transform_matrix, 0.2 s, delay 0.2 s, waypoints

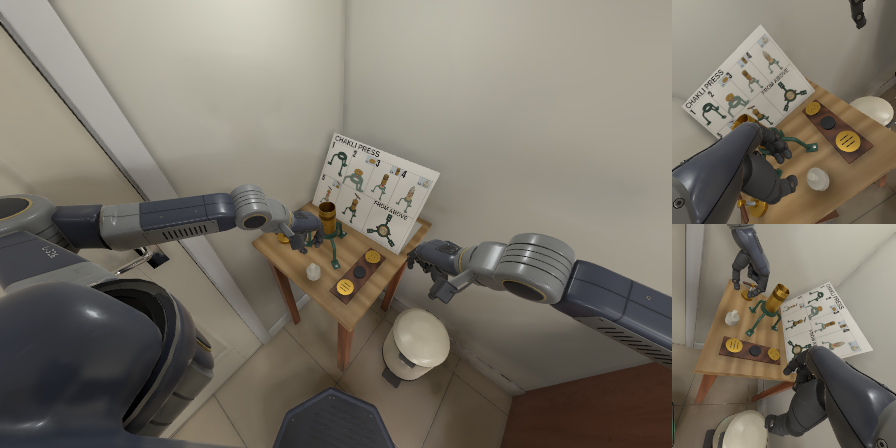R 412 -68 201, 1 0 -100, 75 67 1, 42, tips 14 7 125, 15 86 126, 6 43 74, -10 41 66, -22 39 59. L 444 222 155, -1 1 -100, -90 44 1, 23, tips 15 -27 124, 23 -65 125, 6 -66 125, -10 -40 66, -21 -39 60. Base. Camera 108 27 651, 65 23 -73, 33 -94 0
right matrix: -0.665 0.747 0.006 0.412 0.747 0.665 0.004 -0.068 -0.001 0.007 -1.000 0.201; gripper: 0.042; thumb: 0.014 0.007 0.125; index: 0.015 0.086 0.126; middle: 0.006 0.043 0.074; ring: -0.010 0.041 0.066; little: -0.022 0.039 0.059
left matrix: -0.444 -0.896 -0.005 0.444 -0.896 0.444 0.008 0.222 -0.005 0.008 -1.000 0.155; gripper: 0.023; thumb: 0.015 -0.027 0.124; index: 0.023 -0.065 0.125; middle: 0.006 -0.066 0.125; ring: -0.010 -0.040 0.066; little: -0.021 -0.039 0.060
base: 0.000 0.000 0.000

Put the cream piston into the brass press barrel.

right matrix: -0.657 0.754 0.004 0.411 0.754 0.657 0.002 -0.068 -0.001 0.004 -1.000 0.201; gripper: 0.043; ring: -0.010 0.041 0.065; little: -0.021 0.039 0.059
left matrix: 0.066 -0.998 -0.004 0.444 -0.998 -0.066 0.001 0.222 -0.001 0.004 -1.000 0.107; gripper: 0.024; thumb: 0.015 -0.027 0.125; index: 0.023 -0.066 0.126; middle: 0.006 -0.067 0.126
